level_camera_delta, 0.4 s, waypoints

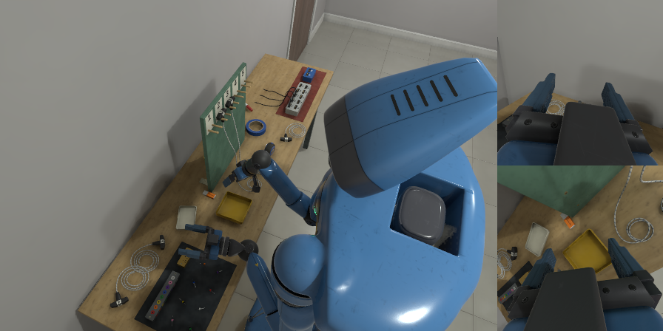R -27 1137 845, -44 87 22, 77 24 59, 94. L -193 1060 524, -99 -13 12, 12 0 99, 84. Base. Camera 2044, 2 78 63, 100 -3 0

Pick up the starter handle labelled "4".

R500501501500500500500 L500500502500500500500 B486567528
